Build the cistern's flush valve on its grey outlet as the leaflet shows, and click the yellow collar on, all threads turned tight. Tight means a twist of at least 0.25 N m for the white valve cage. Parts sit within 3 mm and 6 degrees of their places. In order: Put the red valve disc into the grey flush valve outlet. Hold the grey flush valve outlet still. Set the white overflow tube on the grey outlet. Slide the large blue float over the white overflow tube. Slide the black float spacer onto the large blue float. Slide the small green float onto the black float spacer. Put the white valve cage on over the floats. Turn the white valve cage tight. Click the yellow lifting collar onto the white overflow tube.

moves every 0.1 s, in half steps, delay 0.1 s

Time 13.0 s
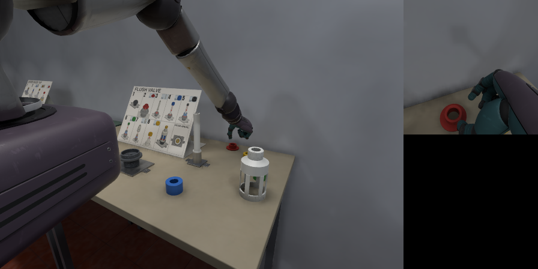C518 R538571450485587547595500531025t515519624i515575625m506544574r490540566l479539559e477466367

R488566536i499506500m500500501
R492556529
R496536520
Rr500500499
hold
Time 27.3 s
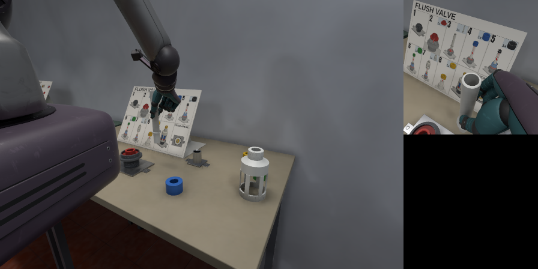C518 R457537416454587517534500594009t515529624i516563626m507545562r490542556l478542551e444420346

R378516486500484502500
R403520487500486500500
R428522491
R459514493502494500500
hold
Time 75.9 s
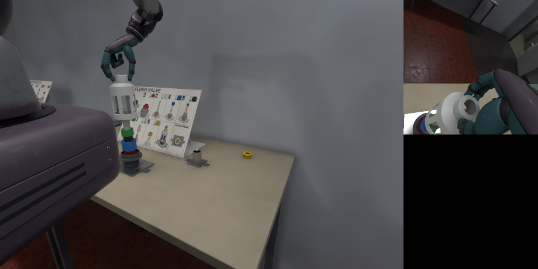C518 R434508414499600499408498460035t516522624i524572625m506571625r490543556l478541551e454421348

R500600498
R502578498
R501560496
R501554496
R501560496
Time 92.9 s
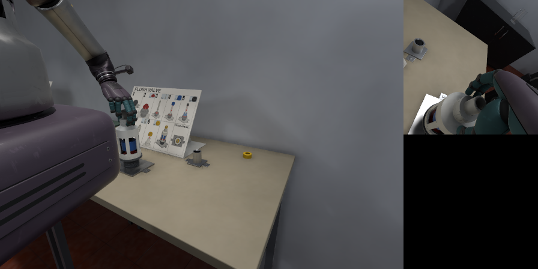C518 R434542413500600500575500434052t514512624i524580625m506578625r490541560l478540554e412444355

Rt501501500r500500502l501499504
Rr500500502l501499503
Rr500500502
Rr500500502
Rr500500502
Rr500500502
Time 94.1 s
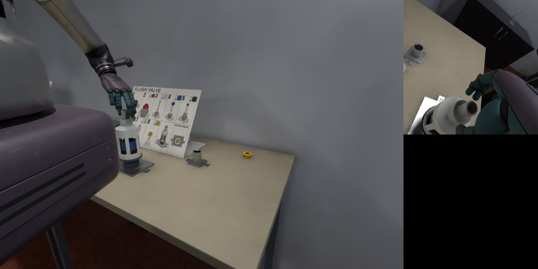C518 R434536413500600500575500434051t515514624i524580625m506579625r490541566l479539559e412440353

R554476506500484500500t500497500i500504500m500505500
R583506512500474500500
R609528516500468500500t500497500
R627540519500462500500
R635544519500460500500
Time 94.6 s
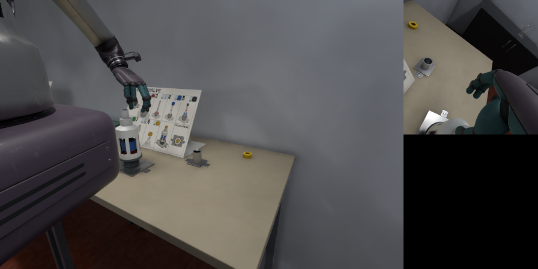C518 R447532416500600500584500445058t515511624i524583625m506583625r490541566l479539559e416436352

R637546520500460500500
R639548520500460500500
R639548520500460498500
R639548520502460498500
R639548520502460498500
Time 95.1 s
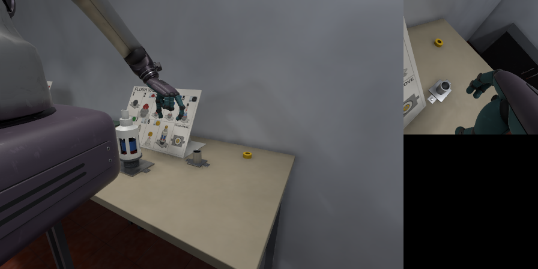C518 R474541420500600499595500470058t515511624i524583625m506583625r490541566l479539559e425437357

R637548520502460500500
R637548522500458500500
R637548522500458500500
R638548522502460498500
R638546522502460498500
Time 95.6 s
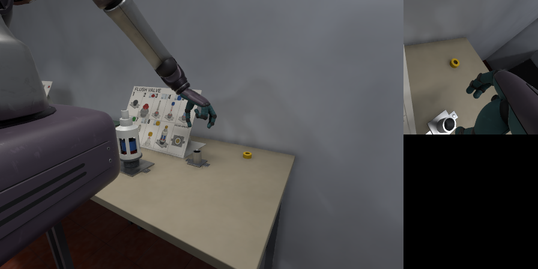C518 R501550425500600499600500497058t515511624i524583625m506583625r490541566l479539559e439442362

R639548520502460498500e607536517
R639548520502460500500
R638548522502460500500
R635546521502460500500
R627542519502462498500
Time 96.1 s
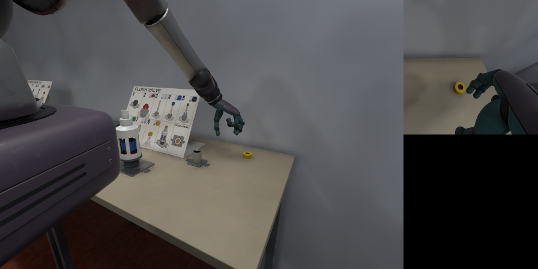C518 R528559430500600499597501524058t515510624i524583625m506583625r490541566l479539559e460449366

R611538516502468498500
R587530513502474498500
R559520509502482500500
hold
R515504499
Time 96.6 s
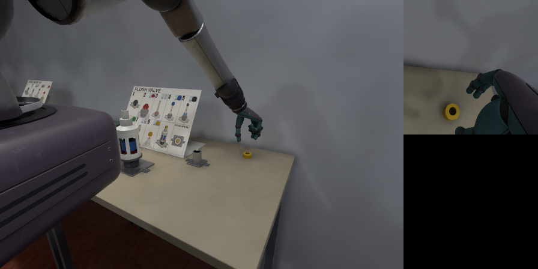C518 R546565433500600500590500543058t515510624i524583625m506583625r490541566l479539559e480458364

hold
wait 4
R498500500
hold
hold
R498522500t500504500i499498500m500499500
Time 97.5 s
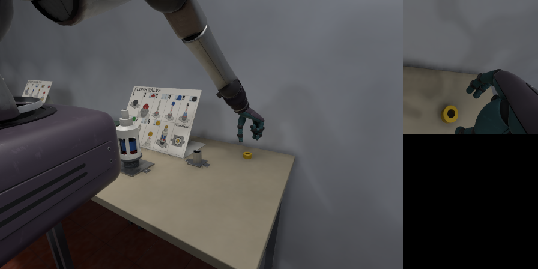C518 R548565433500600500590500544058t515510624i524583625m506583625r490541566l479539559e482459363

R500544500t501513499i499494500m500495500r500500498l500500499
R502570500t500504500i500498500m500499500r500499500l500500501
R502584502t501513498i500493499m500493499r500500499l500500499
R502582502t500496500i500499500m500498500r500500501l500500501
R502570502t500495501
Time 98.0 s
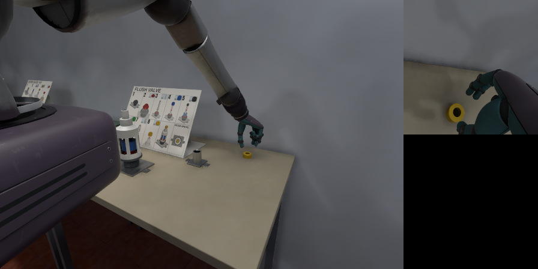C518 R548574433500600500590501543045t515519624i524579625m506580625r490540565l479539559e483466365

R502546500
hold
hold
hold
hold
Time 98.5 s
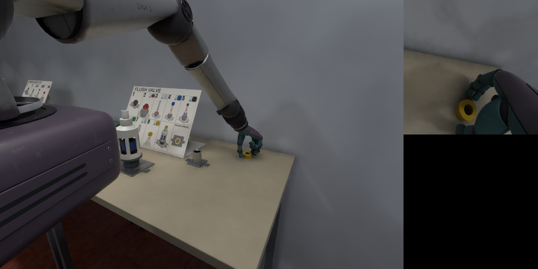C518 R548583434500600500590500543049t515514625i523578625m506578625r490540566l479539560e483474366

hold
Rt500506499i500494500m500495500
Rt500513499i500488500m500489500
Rt500512500i500488500m500489500
Rt500510500i500488500m500489500
Rt500505499i500497499m500498499l500500499
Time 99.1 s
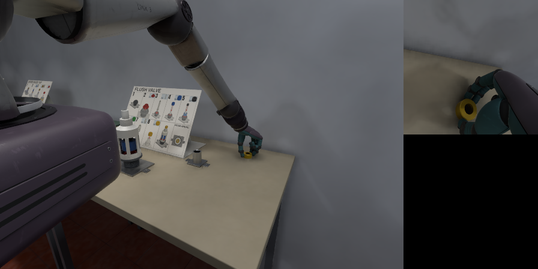C518 R548583434500600500590500543031t515523624i524569626m506570625r490540566l479539560e483474366

Rt502523493i499490497m500491496r500500498l500500498
Rt505540483i497483493m499484492r500500497l501500497
Rt505542480i497480492m499481491r500500497
R498496498t505543480i497476491m499477490r500500497l501501497
R498478498t505541480r500500497
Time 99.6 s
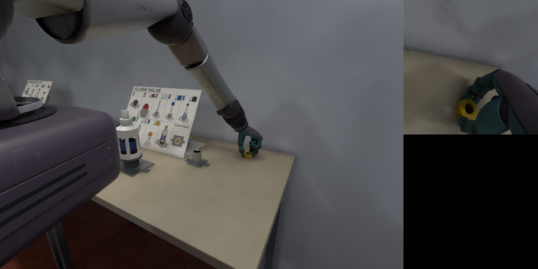C518 R548583434500600500590500543027t515527624i524568625m505569625r490540563l479539557e483474366

R493456496i496475491r500500497l500500498
R471434494500498500500t506541480m501479491r500500497l500500498
R441420489500496500500t505538483i494477492m502481492l500500498
R410416482500492500500t504531488i495480494m502484494r500501497l500501498
R388420480500490500500t504530489i495481494m501485494l500501498
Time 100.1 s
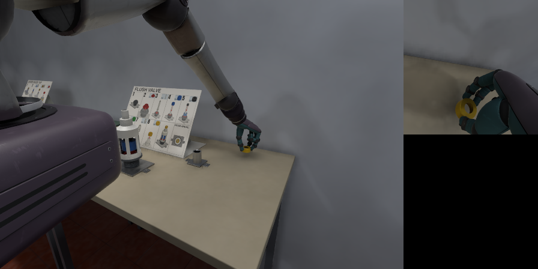C518 R546576433500600500590500544025t515527624i526567625m504567625r490540559l479540554e480465366

R375424475500490500500t505534486i495479493m500482493
R369428473500490500500t505538483i495477491m500480491r499501499l500501499
R367430473500490500500t506542480i495474490m500479490l500501499e397408475
R365432473498490500500r500501499
R365434473498488500500r500502499
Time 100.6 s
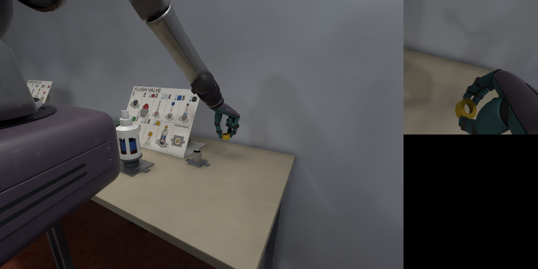C518 R521559429500600501587500550026t515527624i524568626m505567625r490542557l478542551e460445364

R363434472500488500500t505542480
R363436472500488502500
R363436472500488502500
R365438473498488502500
R362438474500488500500t503539482i498475491m501481491
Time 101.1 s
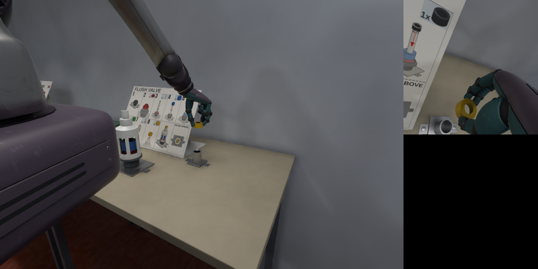C518 R494546424500600500582500557026t516526624i523568626m504567625r490543556l478542551e440430355

R362438474500490500500t503540481m501480491
R362438474500490500500t502536484i497477491m501482492e439448425
R363438472500490500500t503532487i495480493m501484493e451450424
R365438473500488502500t505532487e460452422
R365438473498488502500t506532488i495482494m500484494e461456424
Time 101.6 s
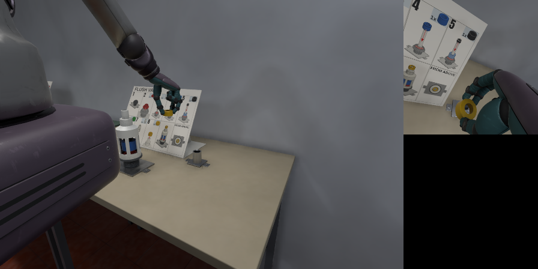C518 R467534420500600501578499563026t513526624i526566625m506567625r490543556l478542551e425419341

R366440475498488500500t507535486i495480493m499483493e467462427
R375456475498488500500t506531488i495482494m499485494
R388474478500490500500
R416500484500492500500
R441520489500494502500
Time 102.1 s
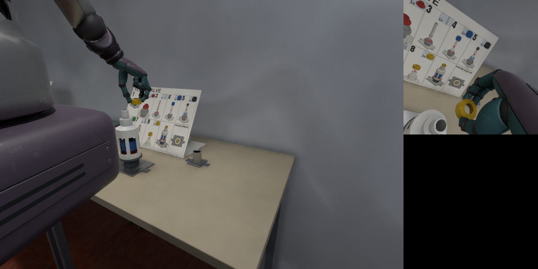C518 R442523415500600500573500569026t515526624i524567626m505567625r490543556l478542551e418413328

R469524493
hold
R497508497
hold
hold
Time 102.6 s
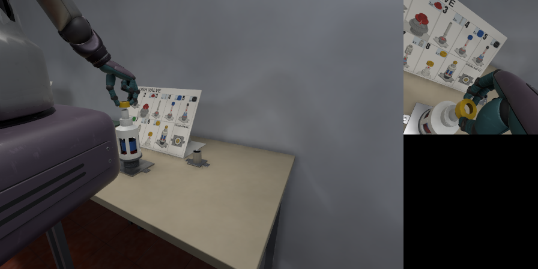C518 R434526414500600500571500571027t515526624i524567626m505567625r490543556l478542551e415414327

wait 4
R504500499
hold
hold
hold
R500502498
hold
R500504498t503531489i497480493
R501510496
R499518496
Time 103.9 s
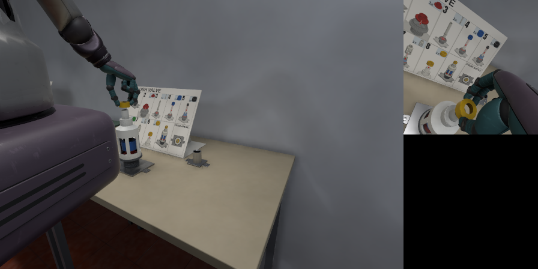C518 R434526414500600500571500571027t515526624i524567626m505567625r490543556l478542551e415414327

R499524496
R498526498
R500526498
R500524498
R500524498
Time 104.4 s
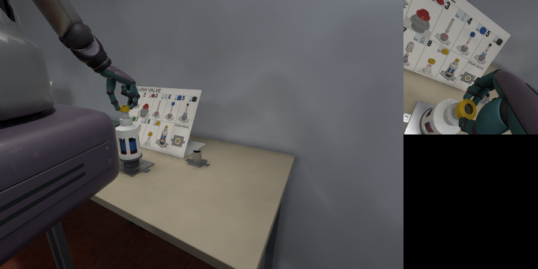C518 R434530414500600500571500571027t515525624i524567626m505567625r490543556l478542551e413416329

R500524498
R501524496t504534487i497480493m501485494
R501528496t504538484i497479492m501484493
R501528496t505542481i497478492m500481492
Rt506544479m499480491
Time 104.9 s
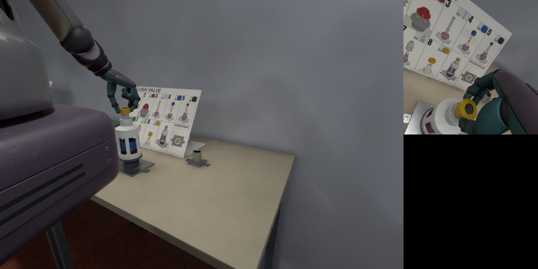C518 R434532414500600501571500571026t515525624i525566625m506566624r490543556l478542551e412417330

hold
R501524496i495478492
hold
hold
hold
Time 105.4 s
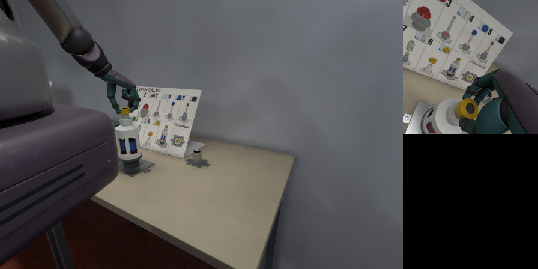C518 R434532414500600501571500571025t514526624i525566625m504566624r490543556l478542551e411418330

R501512496498500500500
R501502496
R501494496
R503488497
R503488497
Rt505536485i496480493m502483493
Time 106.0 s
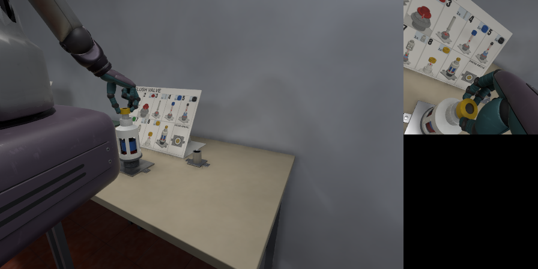C518 R434532414500600500571500571025t514526624i525566625m504567624r490543556l478542551e411417330

Rt504530489i496483495m502485495
R500498498t504533487i496482494m501484494
Rt505537484i495480493m500482492
Rt505541481i495477491m500479490
R500500498t506542480i495476491
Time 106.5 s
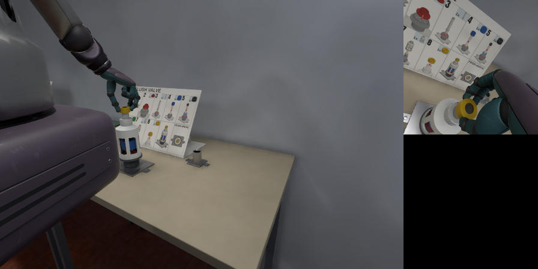C518 R434531413500600500571500571026t514526624i525567626m505567625r490543556l478542551e412417329

R500504498
R500510498t504533487i497482494m500483493
Rt501512497i499494498m500494498
Rt500499500i500501500m500501500
Rt500497500i499503500m500503500
Rt500496500i500505500m500505500
